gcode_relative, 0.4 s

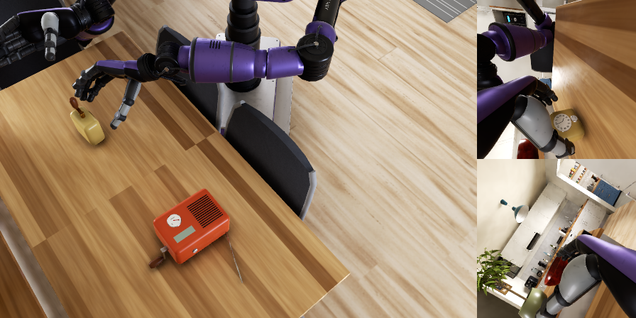R 741 -599 383, 99 2 14, 2 -100 1, 168, tips 26 -18 216, 37 182 218, 7 183 219, -22 184 213, -49 181 180. L 706 -431 92, 61 -51 -61, 64 76 1, 138, tips 26 1 218, 37 -163 219, 7 -164 219, -22 -164 212, -48 -167 187. Camera 1614 158 1330, -52 -6 -85, -12 99 0

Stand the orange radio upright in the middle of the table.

T2 G91 G1 X-11.4 Y14.5 Z37.8 A0.0 B0.0 C0.0 S138.0
